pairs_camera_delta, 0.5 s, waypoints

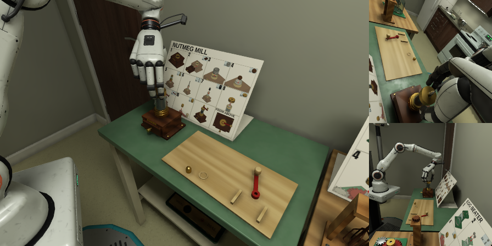R -92 -125 718, 2 79 61, -3 61 -79, 59, tips 21 27 176, 33 107 178, 9 107 178, -14 57 93, -31 56 82. Base. Camera 513, -2 -79 -61

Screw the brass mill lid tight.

position x=-1 y=+2 z=-1 rotation rx=-1.2 ry=-39.7 rz=-31.3 grip=+1 thumb thumb_x=+0 thumb_y=+0 thumb_z=+0 index index_x=+0 index_y=+0 index_z=+0 middle middle_x=+0 middle_y=+0 middle_z=+0 ring ring_x=+0 ring_y=+0 ring_z=+0 little little_x=+1 little_y=-1 little_z=+2 | base forward=+0 left=+0 turn_left=+0.0
